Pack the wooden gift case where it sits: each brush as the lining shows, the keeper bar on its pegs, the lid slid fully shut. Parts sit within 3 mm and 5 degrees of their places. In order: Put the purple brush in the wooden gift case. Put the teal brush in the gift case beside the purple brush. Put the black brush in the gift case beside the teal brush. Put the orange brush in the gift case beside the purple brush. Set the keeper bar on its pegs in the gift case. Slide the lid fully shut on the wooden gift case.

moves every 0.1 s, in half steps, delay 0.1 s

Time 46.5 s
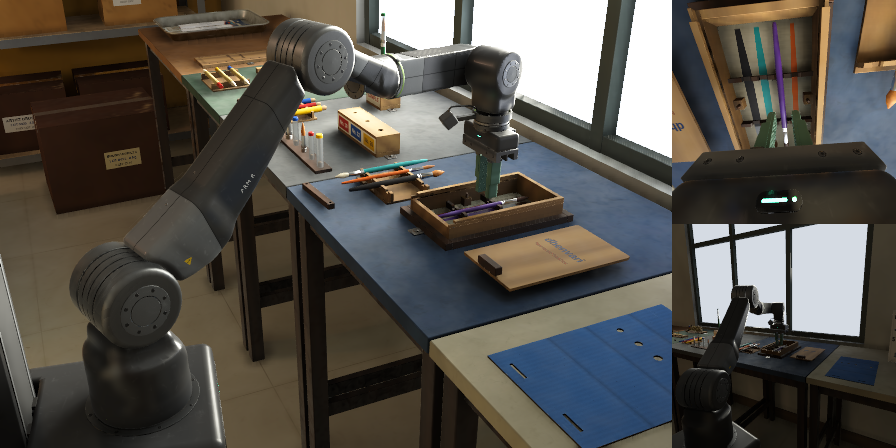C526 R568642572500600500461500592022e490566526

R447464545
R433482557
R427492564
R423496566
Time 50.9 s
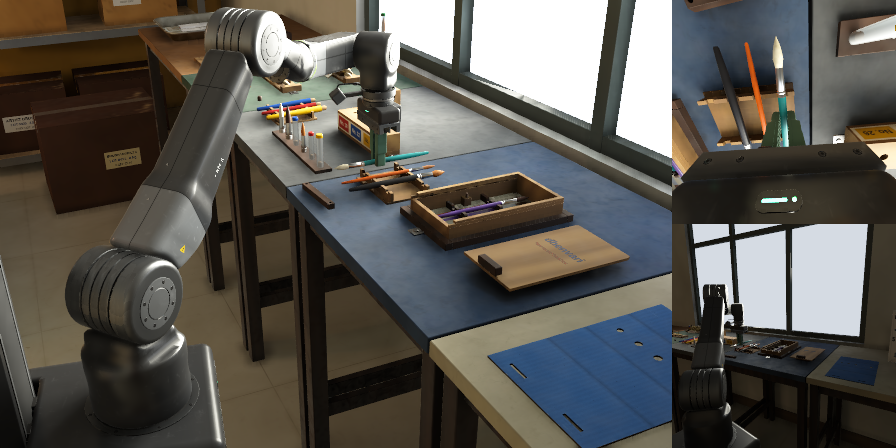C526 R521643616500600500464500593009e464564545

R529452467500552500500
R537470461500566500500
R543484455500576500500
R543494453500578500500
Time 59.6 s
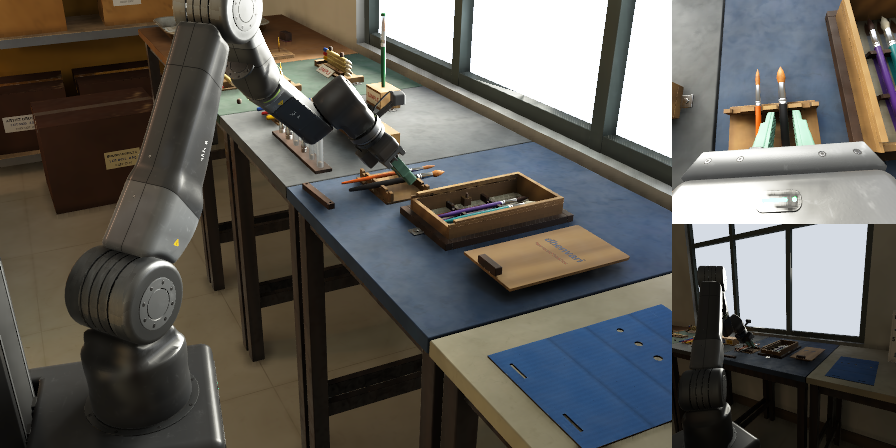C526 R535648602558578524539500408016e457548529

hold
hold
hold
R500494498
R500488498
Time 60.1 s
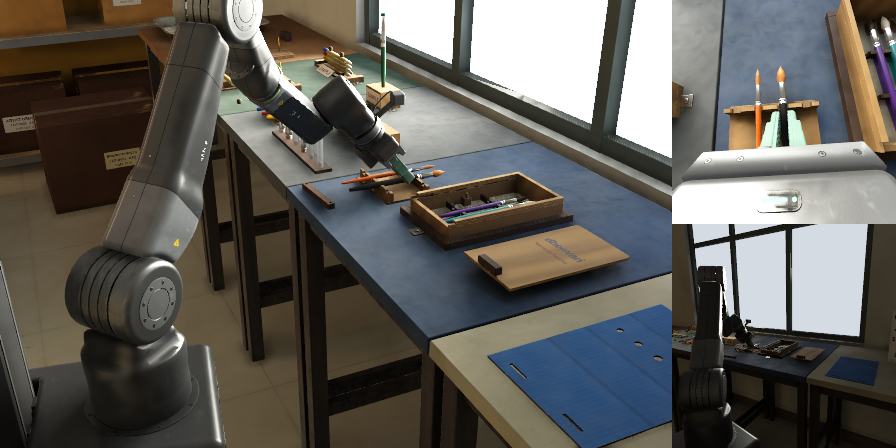C526 R535648602558578524539500408010e457548529

R504474494
R510458486
R527450469
R547450451
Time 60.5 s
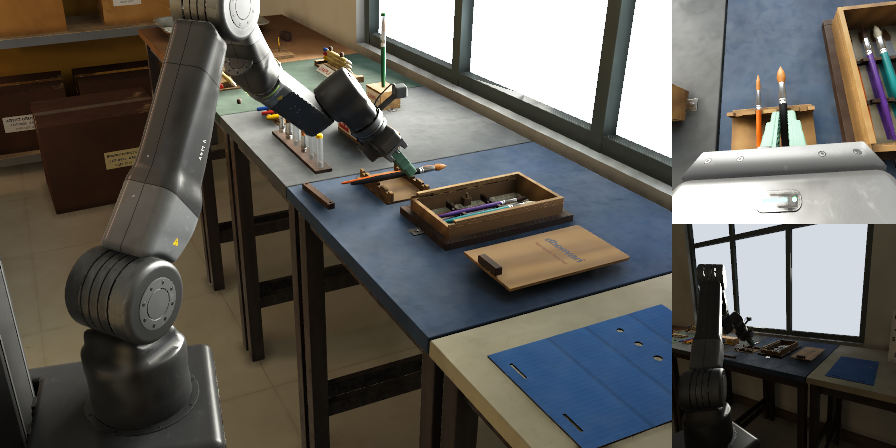C526 R536643601558578524539500408010e456546527

R563464435
R570480428
R574494424500500500500
R576498424
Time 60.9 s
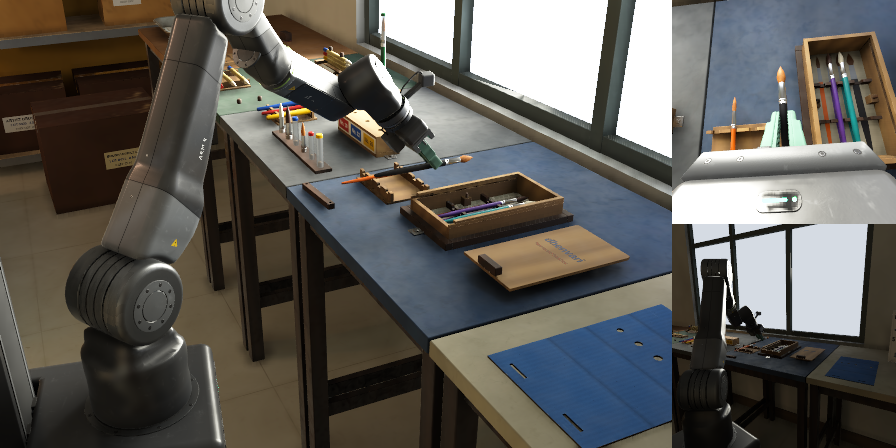C526 R549635588558578524539500408010e460542519

R576498424
R574498424
R568500427
R563502435
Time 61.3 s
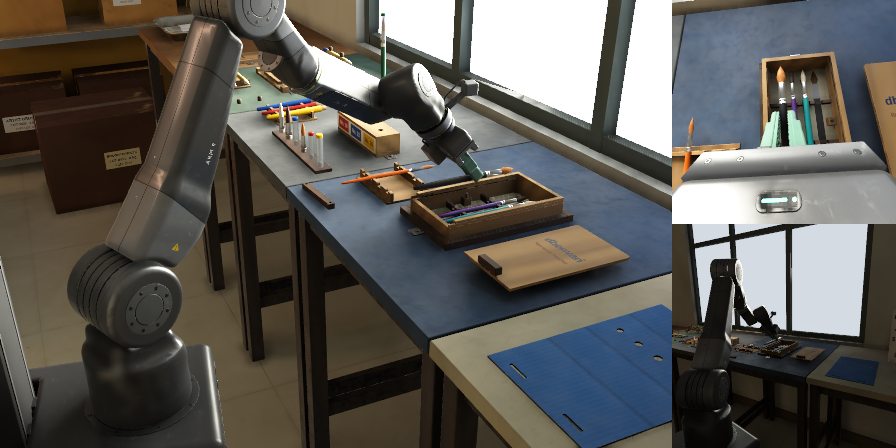C526 R566635572557578525539500408010e467543513

R547508451
R527516469
R512516486
R502508494
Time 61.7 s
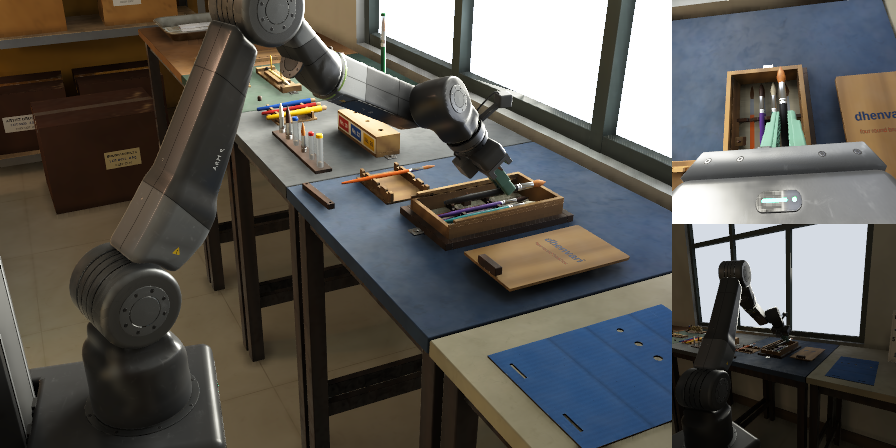C526 R577638561557578525539500408010e473544510

R498502498
hold
hold
hold
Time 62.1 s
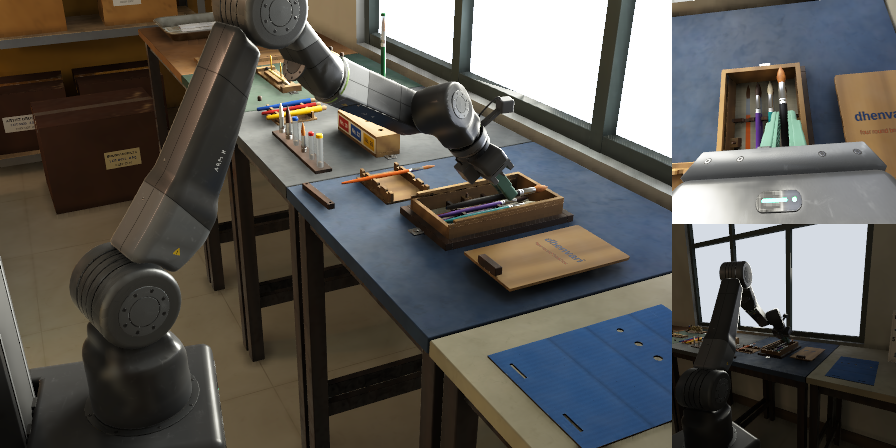C526 R577639561558578524539500408011e474545510

R498500498
R498504498
R498512498
R498520498
R498526498
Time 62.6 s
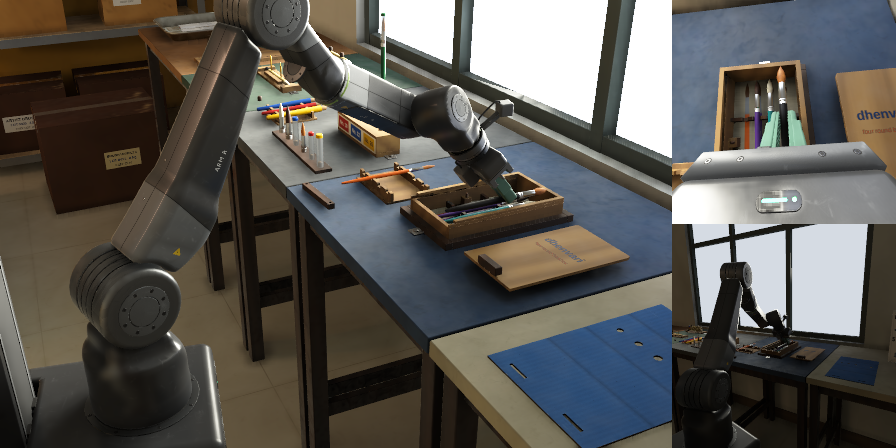C526 R577642561558578524539500408011e475546511

R498530498
R498528498
R498524500
R498516498
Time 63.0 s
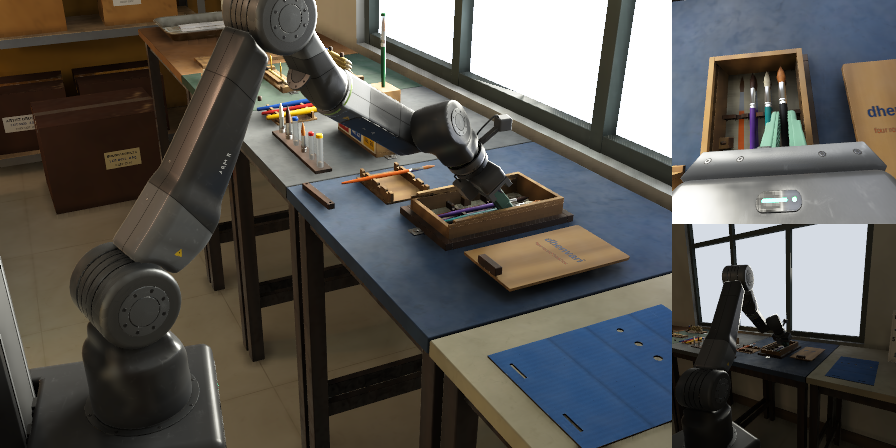C526 R577648561558578524539500408011e477547512

R500506498
R500500498
hold
hold
R498498498500500500510
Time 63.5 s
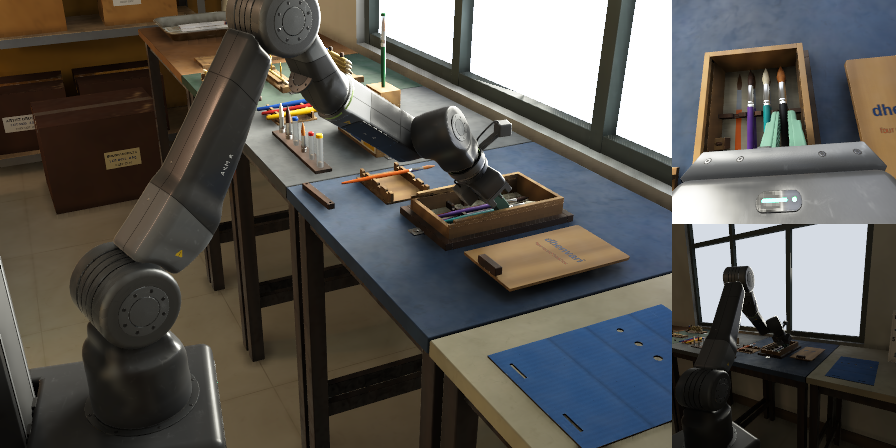C526 R577650561558578524539500408011e478548513

R498498498500500500506
hold
hold
hold
hold
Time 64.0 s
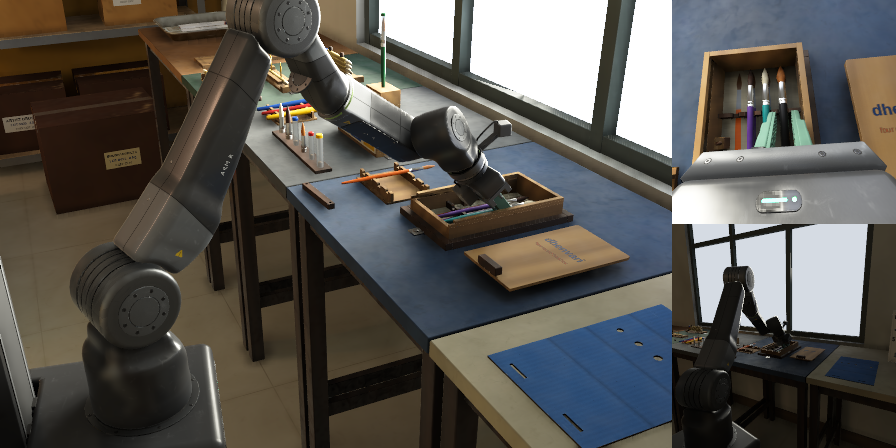C526 R577650561558578524539500408017e478548513

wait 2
R498496498
R498490498
R498476500
R498458500
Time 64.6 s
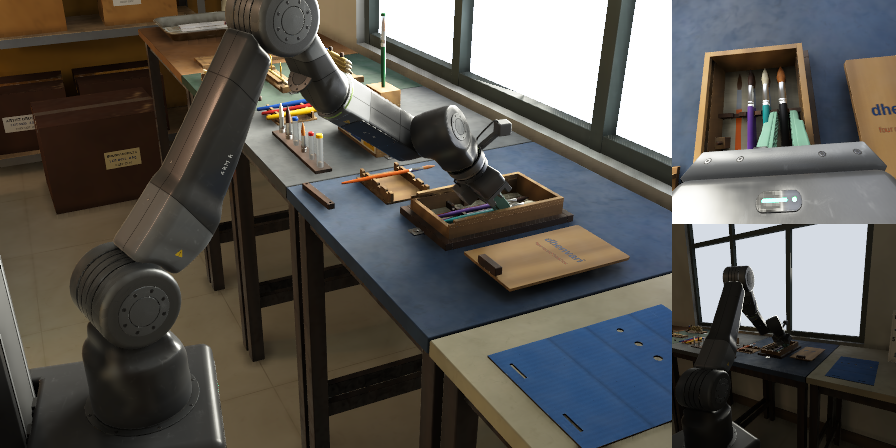C526 R577648561558578524539500408017e477547512

R488448506
R474444521
R457454537
R439472551
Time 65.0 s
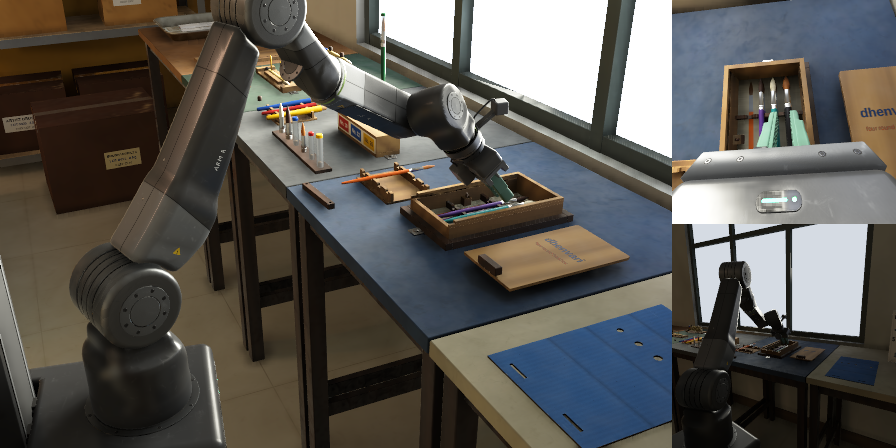C526 R573637564558578525539500408017e470543511

R427488562
R423494568
R421498568
R421498566
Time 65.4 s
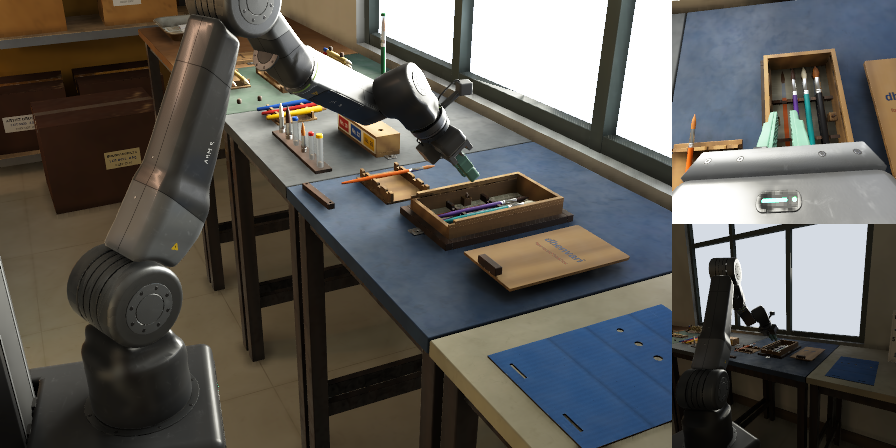C526 R558635578558578524539500408017e462541515

R421498566502500500500
R421498568
R423498568
R423498566
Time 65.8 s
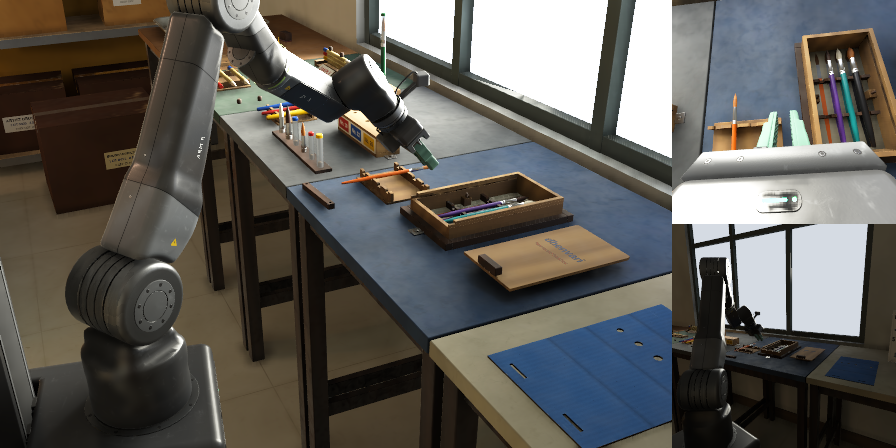C526 R540635593558578524539500408017e455542521

R429500560
R439500551
R457504537
R476514519
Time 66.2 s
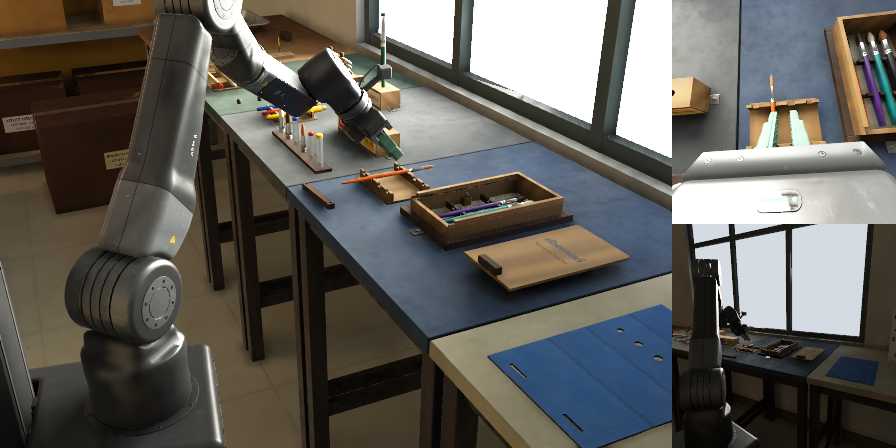C526 R526635606558578525539500408017e450543526

R490516504
R496508500
hold
R500498498
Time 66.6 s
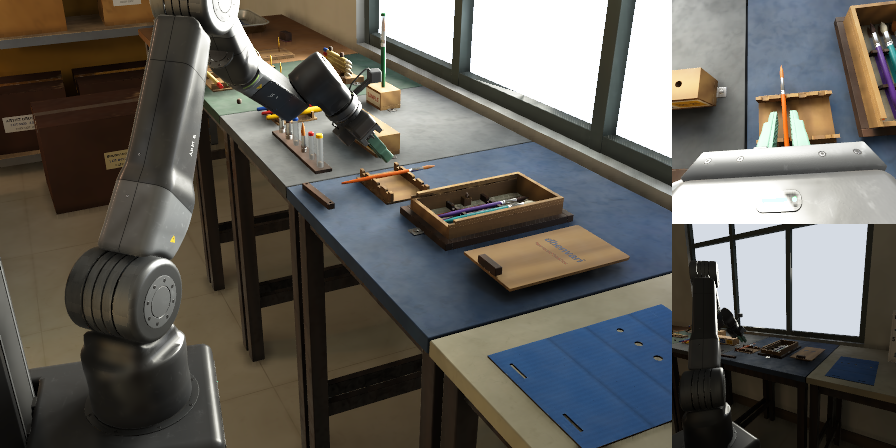C526 R524638608558578525539500408017e450544528

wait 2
R502500498500500498507
R504502500
R508510504
R514518506
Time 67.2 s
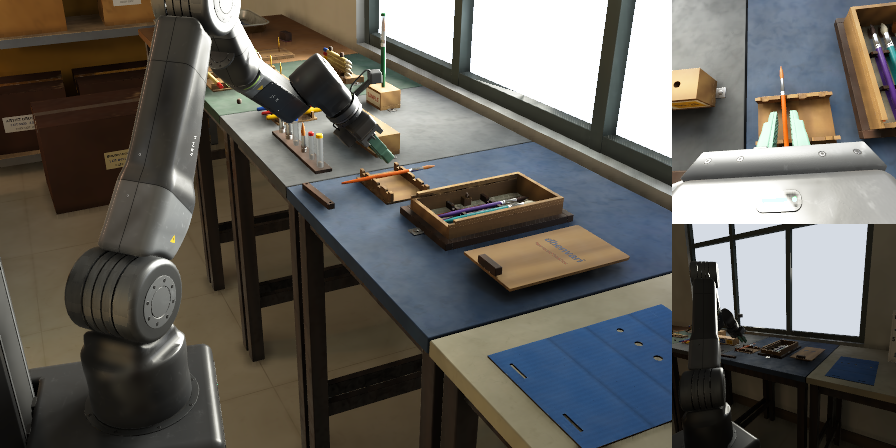C526 R525639608558577525539500408024e450545529

R520526508
R522528508
R520526506
R516522504
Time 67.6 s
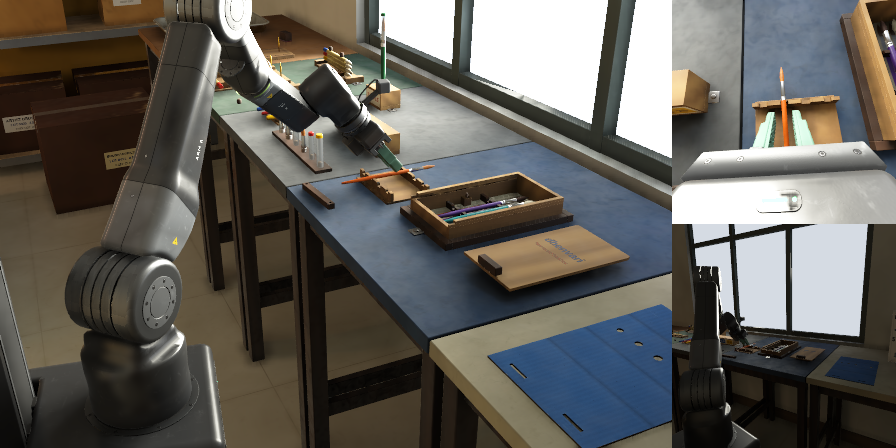C526 R529645610558577524539500408024e453548532

R510512504
R504504502
hold
R500498498
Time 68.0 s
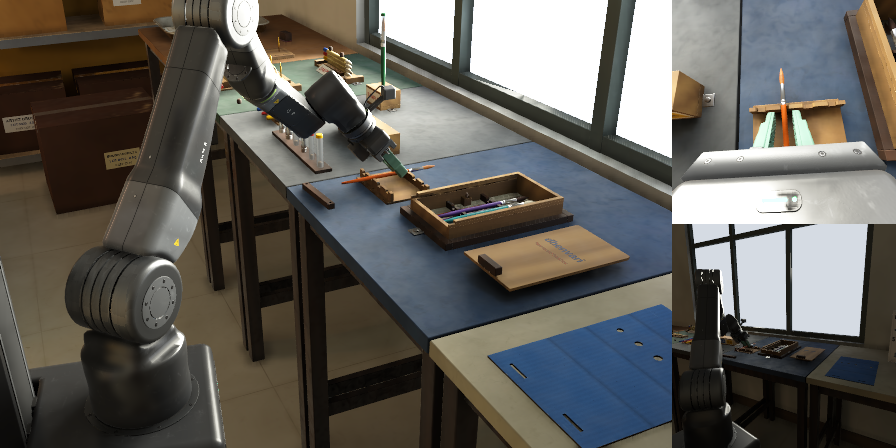C526 R532647611558577525539500408024e456550534

hold
hold
R498498496500500500476
hold
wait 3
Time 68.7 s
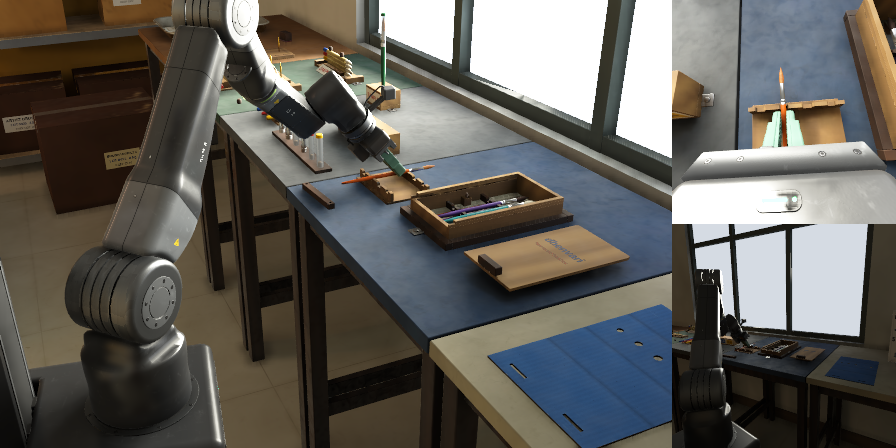C526 R532647611558577525539500408007e456550534

R500494498
R500486498
R506470492
R514456484
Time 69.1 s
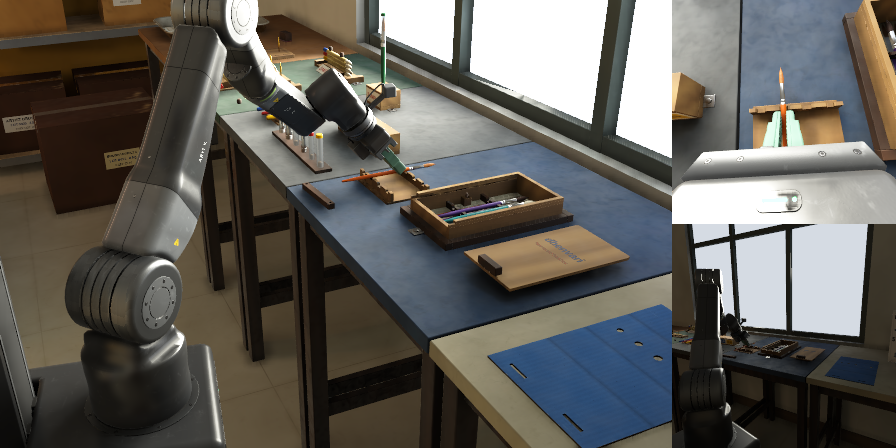C526 R532646611558577524539500408006e455550534

R533450469
R551454455
R565470443
R573484434
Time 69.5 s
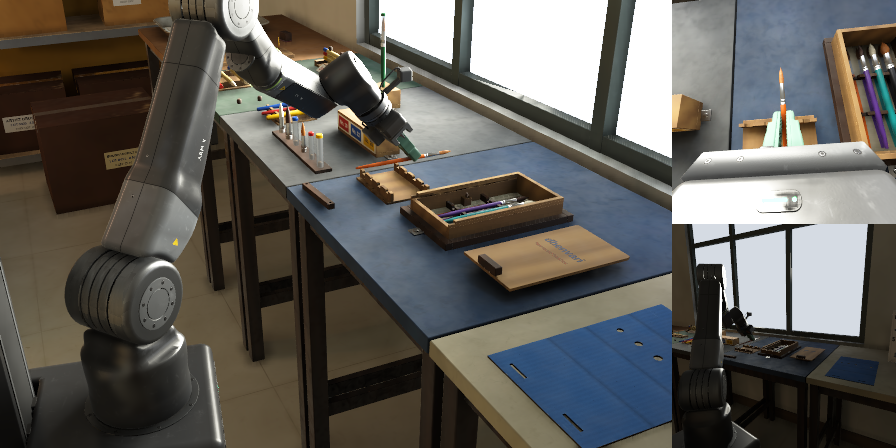C526 R542636602558577525539500408006e458545526

R575494432
R573498434
R573498434
R571500436
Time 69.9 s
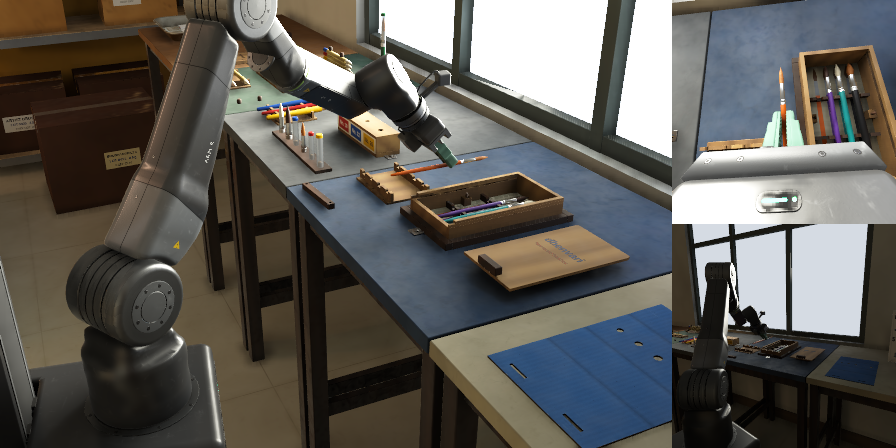C526 R557635589558577525539500408006e463545521

R561502445
R547506457
R527512471
R512516486
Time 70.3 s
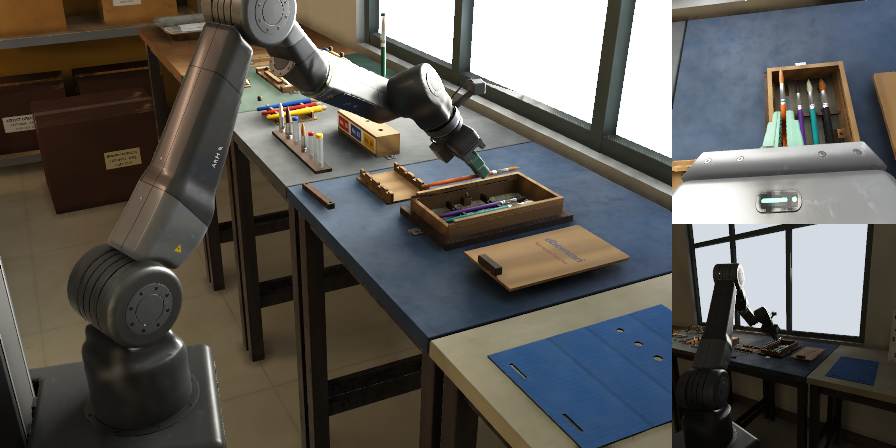C526 R570637578558578525539500408006e471546517

R502510494
hold
R498498500
hold
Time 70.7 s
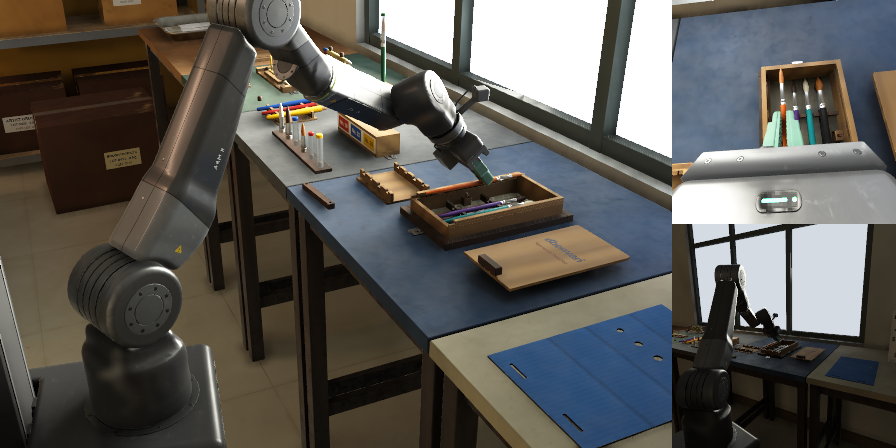C526 R570639577558577524539500408006e471547517

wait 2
R498500498
R500504498
R500512498
R498520500
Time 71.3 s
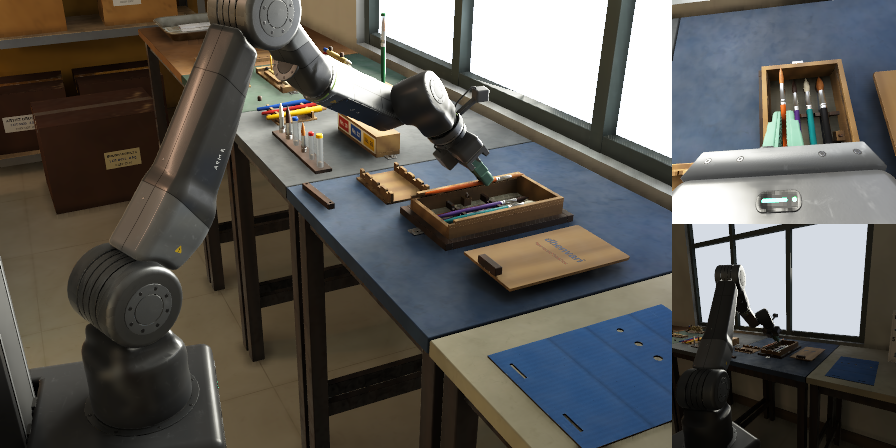C526 R570640578558577524539500408006e472547518

R498526500
R498528498
R500528498
R498524498
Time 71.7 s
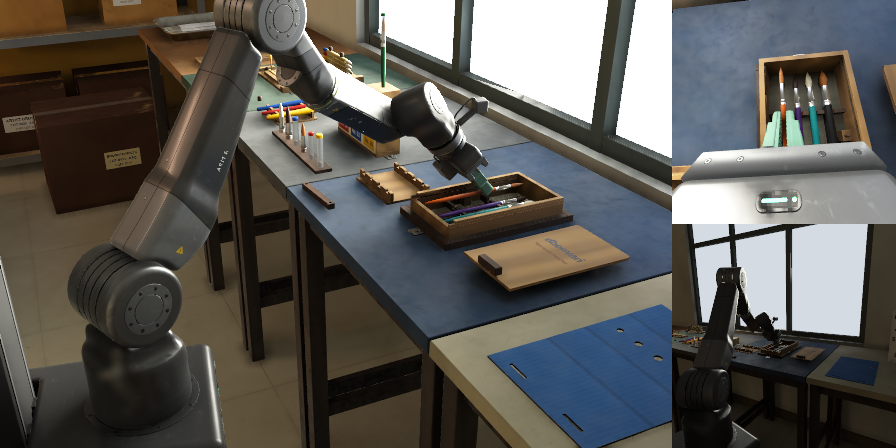C526 R570645578558577524539500408006e473549520

R498514498
R498504498
hold
hold
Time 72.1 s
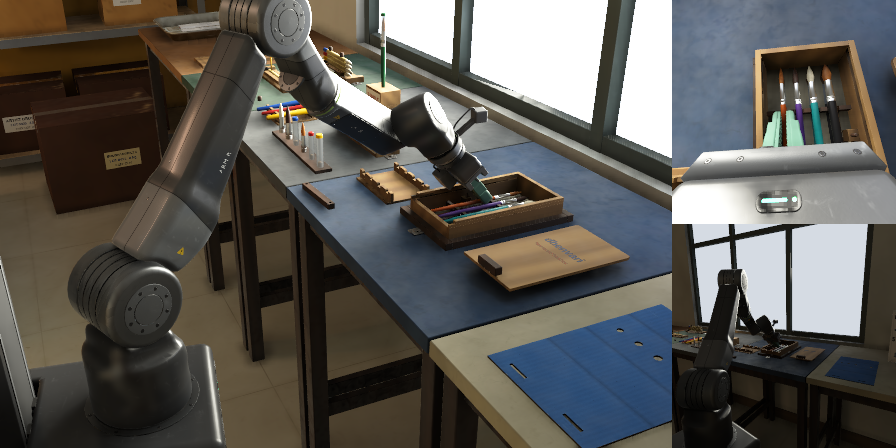C526 R570649578558577525539500408006e475551521

hold
R500498498502498500510
R500498498502498500506
R498498498500500500500
hold
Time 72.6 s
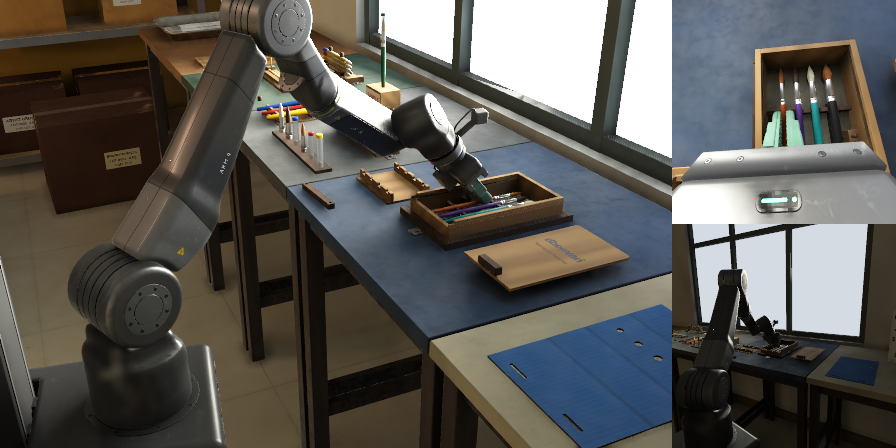C526 R570649578558577525540501408016e475551520

R498494498
R500490498
R498476498
R496460498
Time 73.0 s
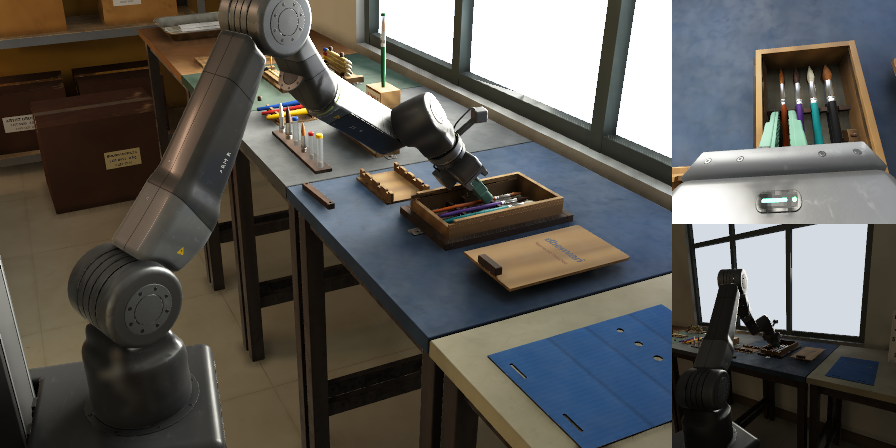C526 R570648578558577525539500408012e474550520

R484448500494494500500
R468448505486484502500
R444458507478472506500
R420476510468462509500
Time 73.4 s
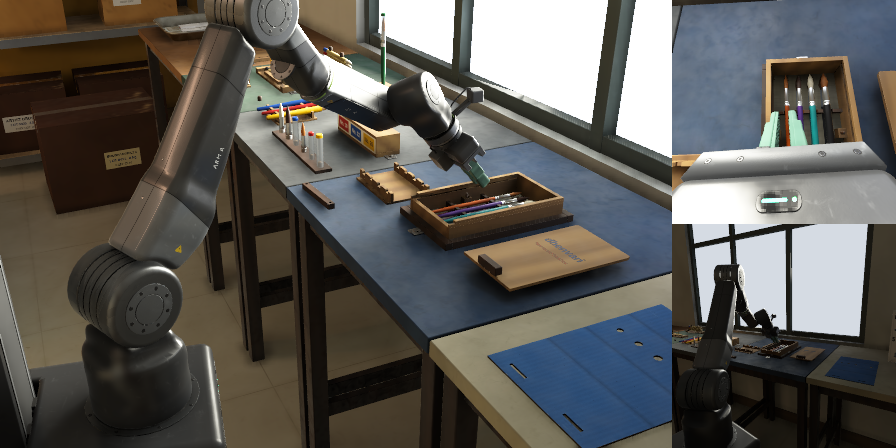C526 R565638579555580524547494412012e468545517

R404488512464454509500
R398496514464448511500
R398498514466446513500
R398500514466446513500
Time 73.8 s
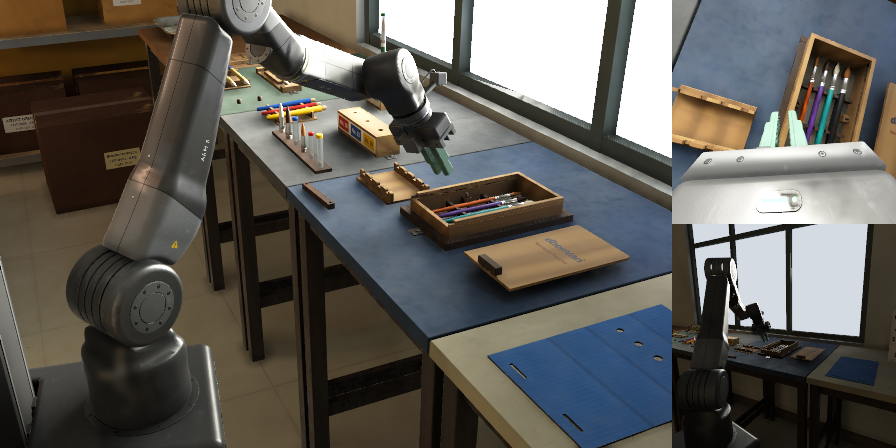C526 R545636582541589519576479438012e459540516

R398498514468444513500
R398498514472442515500
R398498512474442517500
R398498512476442517500
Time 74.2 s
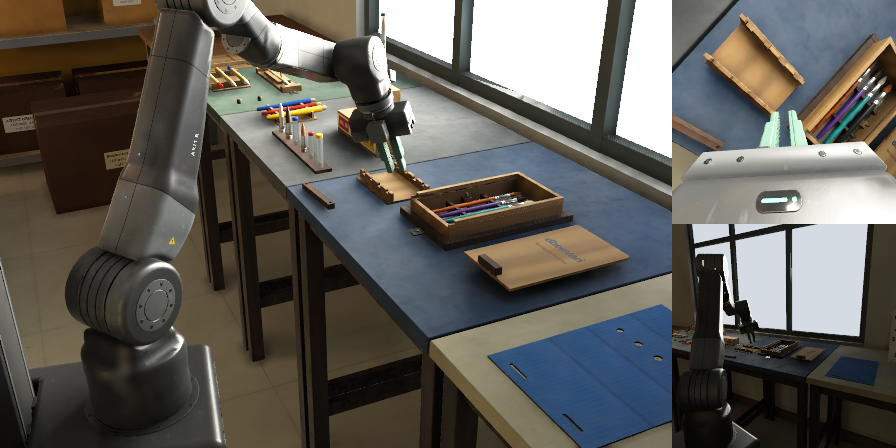C526 R525636585527595513594477475012e453539516

R398498514478442516500
R400500514480440518500
R408502512484446518500
R422506510488454516500
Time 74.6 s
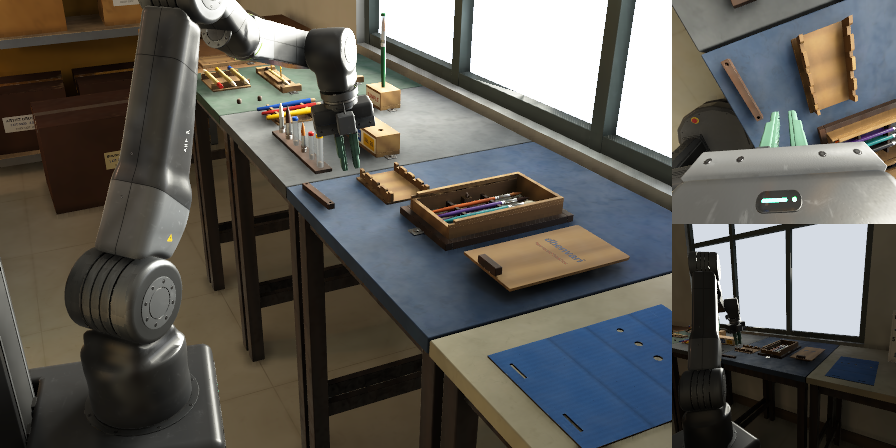C526 R503636589510599505597489521012e447538518

R444510507492468512500
R470518503496482508500
R490516500
R498508498
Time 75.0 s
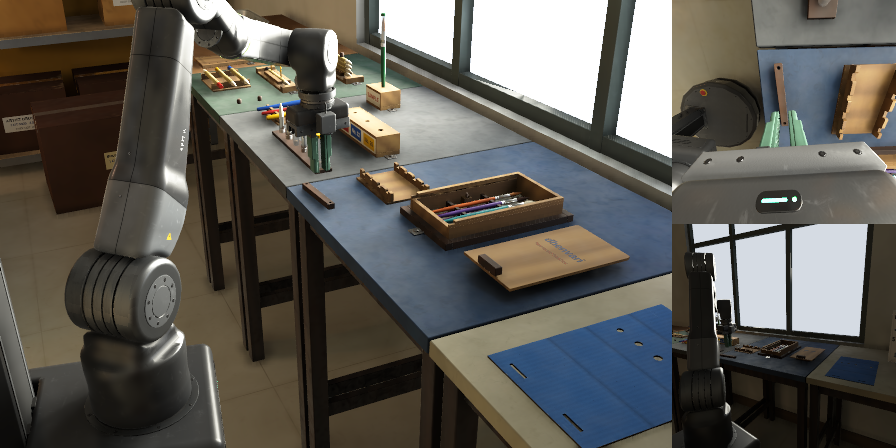C526 R491638590501600500589499546012e445539520

R498502498500500500500
hold
R500498500
hold
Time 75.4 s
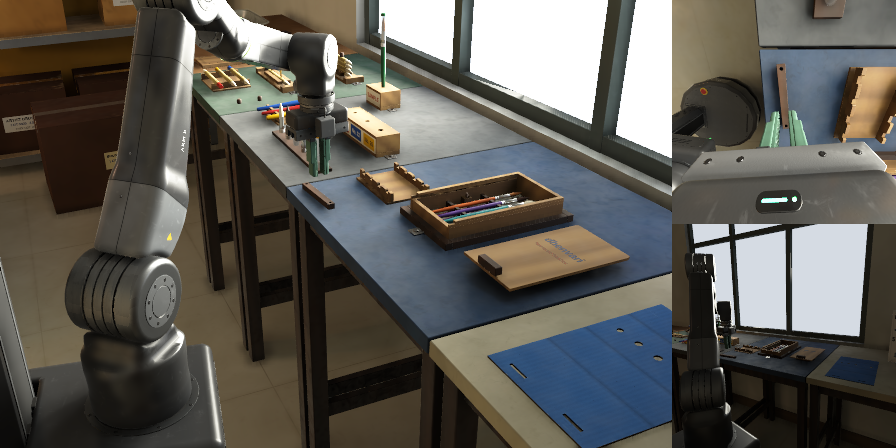C526 R490639590500600500589500546012e445539521

hold
hold
R498500500500500500518
R498504502
R496512506
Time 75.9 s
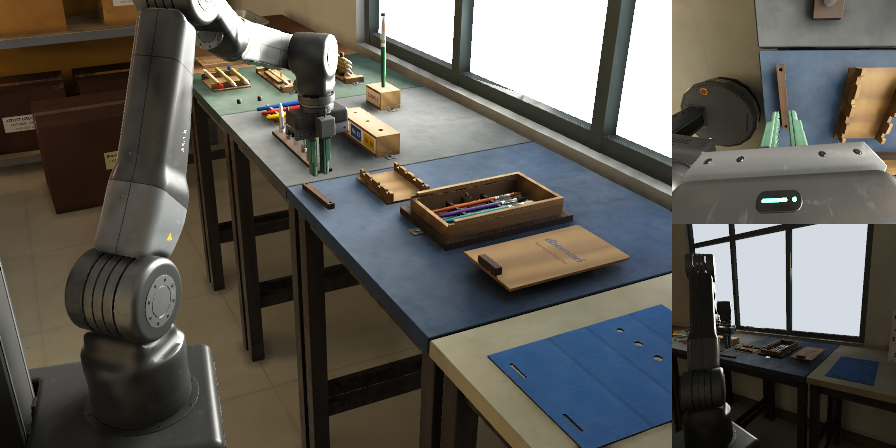C526 R490640591500600500589500546012e445539521

R494520508
R496526506500502500500
R498528502
R500528500
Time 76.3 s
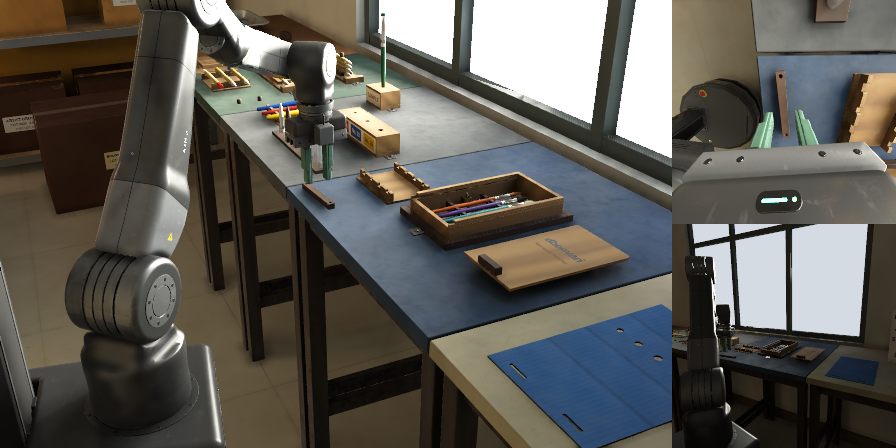C526 R489645593500600500589500546030e446541525

R500530498
R500528498
R498522498
R498512498
